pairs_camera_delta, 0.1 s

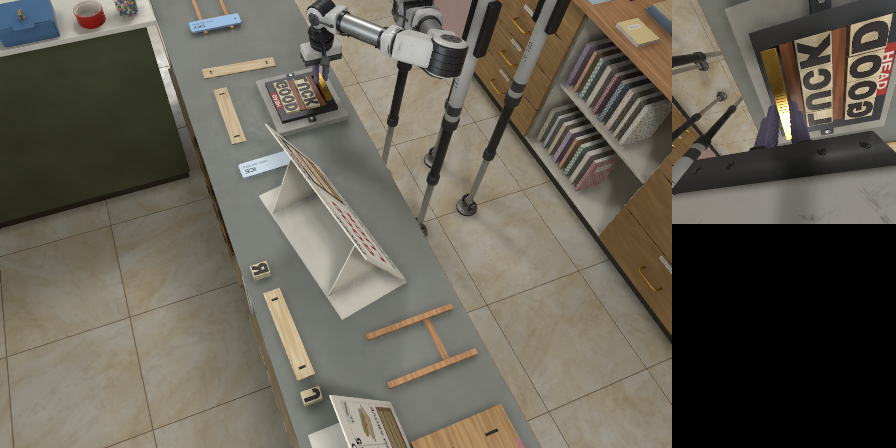R -46 -441 1625, -4 53 85, -93 29 -22, 16. Base. Camera 1212, 4 -53 -84

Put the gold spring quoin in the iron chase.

position x=-1 y=+4 z=+5 rotation rx=-0.1 ry=+0.0 rz=+0.0 grip=-6 | base forward=+0 left=+0 turn_left=+0.0
